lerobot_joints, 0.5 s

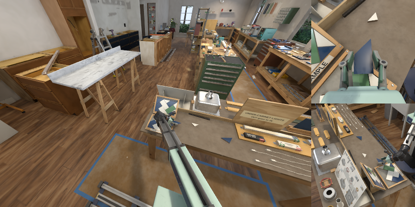R joints -33 77 106 103 130 77 98, 705 217 876, 46 -59 -67, -80 -60 -2, 52. Torso joints 688. Base. Camera 35 196 1685, 71 23 -66, 31 -95 0
{"j1.pos": -32.5, "j2.pos": 77.0, "j3.pos": 106.2, "j4.pos": 103.0, "j5.pos": 130.4, "j6.pos": 77.2, "j7.pos": 97.9, "grip.pos": 54, "t1.pos": 687.6, "forward.pos": 0.0, "left.pos": 0.0, "turn_left.pos": 0.0}

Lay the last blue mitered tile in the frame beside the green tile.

{"j1.pos": -37.0, "j2.pos": 76.8, "j3.pos": 133.4, "j4.pos": 130.3, "j5.pos": 130.3, "j6.pos": 76.1, "j7.pos": 95.1, "grip.pos": 44, "t1.pos": 687.6, "forward.pos": 0.0, "left.pos": -0.1, "turn_left.pos": 0.0}
